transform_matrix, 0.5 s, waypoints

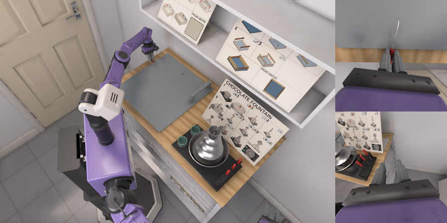R 661 -403 255, 55 64 -53, 76 -65 0, 31. L 362 757 34, 7 -17 -98, -93 -36 0, 12. Base. Camera 200 -490 1325, 12 52 -85, 98 -22 0
right matrix: 0.341 0.761 0.552 0.661 0.404 -0.649 0.645 -0.403 0.849 0.003 -0.528 0.255; gripper: 0.031
left matrix: 0.353 -0.933 0.068 0.362 -0.918 -0.359 -0.171 0.757 0.184 -0.003 -0.983 0.034; gripper: 0.012
base: 0.000 0.000 0.000

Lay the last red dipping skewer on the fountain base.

right matrix: 0.340 0.761 0.552 0.660 0.404 -0.649 0.645 -0.404 0.849 0.003 -0.528 0.255
left matrix: 0.261 -0.965 -0.008 0.413 -0.964 -0.261 0.054 0.593 -0.055 -0.006 -0.998 0.121; gripper: 0.000
